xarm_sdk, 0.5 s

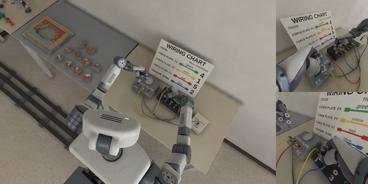R 612 55 859, -30 57 -76, 89 45 -2, 0, tips 15 37 124, 18 57 125, 6 44 64, -10 41 58, -22 40 52. L 568 221 947, -18 -55 -82, -95 31 0, 10, tips 15 -29 124, 15 -65 125, 6 -43 74, -10 -40 66, -21 -39 60. Base. Camera 12 -135 2087, 36 26 -90, 61 -79 2
right.set_servo_cartesian([611.9, 55.4, 859.4, -178.5, -40.2, 115.8])
right.set_gripper_position(0)
right.move_thumb(15.1, 37.4, 123.5)
right.move_index(17.5, 57.0, 125.0)
right.move_middle(6.3, 44.4, 64.2)
right.move_ring(-10.2, 41.3, 58.3)
right.move_little(-22.1, 40.4, 52.4)
left.set_servo_cartesian([568.3, 221.1, 947.3, -179.9, -35.3, -108.4])
left.set_gripper_position(89)
left.move_thumb(15.1, -29.1, 124.3)
left.move_index(14.9, -64.9, 125.5)
left.move_middle(6.1, -43.3, 74.4)
left.move_ring(-9.8, -40.1, 65.9)
left.move_little(-21.5, -38.8, 59.6)
base.move(0.0, 0.0, 0.0)

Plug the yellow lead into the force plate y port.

right.set_servo_cartesian([608.2, 58.7, 861.0, -181.4, -33.1, 117.5])
right.set_gripper_position(99)
right.move_thumb(15.1, 28.8, 124.3)
right.move_index(15.0, 64.9, 125.8)
right.move_middle(6.3, 43.4, 71.8)
right.move_ring(-10.1, 40.3, 64.6)
right.move_little(-21.1, 39.4, 59.4)
left.set_servo_cartesian([568.8, 221.3, 947.1, -180.0, -35.3, -108.4])
left.set_gripper_position(92)
left.move_thumb(14.9, -29.1, 124.3)
left.move_index(14.3, -65.1, 125.5)
left.move_middle(5.7, -43.9, 73.6)
left.move_ring(-9.8, -40.1, 66.0)
left.move_little(-21.3, -38.8, 59.6)
